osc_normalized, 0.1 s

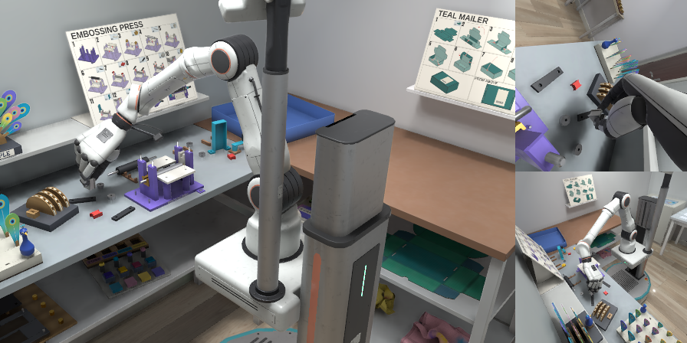R 630 204 79, 45 11 -88, -23 97 0, 2, tips 19 54 175, 23 89 176, 9 64 89, -14 61 80, -31 59 72. Base. Camera -752 971 889, 60 -66 -46, -73 -68 2

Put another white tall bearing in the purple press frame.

[-0.080, -0.031, 0.113, 0.000, -0.001, -0.027, 1.00, 0.000, 0.000, 0.000, 0.000, 0.000, 0.000, 0.000, 0.000, 0.000, 0.000, 0.000, 0.000, 0.000, 0.000, 0.000, 0.000, 0.000, 0.000]
